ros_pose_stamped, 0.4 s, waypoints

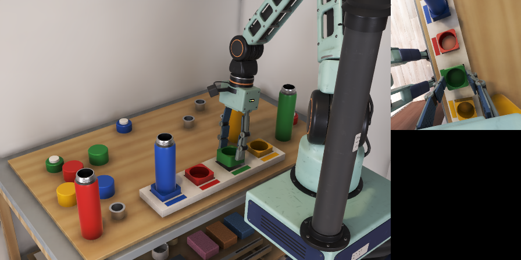R 388 -59 84, -9 19 -98, 100 0 -9, 58. Base. Camera -491 762 864, 67 -53 -52, -61 -79 1
pose: {position: {x: 0.3881, y: -0.0595, z: 0.0841}, orientation: {x: -0.707, y: -0.699, z: -0.037, w: 0.100}}
gripper: {position: 0.0583}
base: {forward: 0.0000, left: 0.0000, turn_left: 0.000}

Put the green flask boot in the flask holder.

pose: {position: {x: 0.3894, y: -0.0602, z: 0.0702}, orientation: {x: -0.711, y: -0.699, z: -0.035, w: 0.066}}
gripper: {position: 0.0488}
base: {forward: -0.0001, left: 0.0000, turn_left: 0.000}
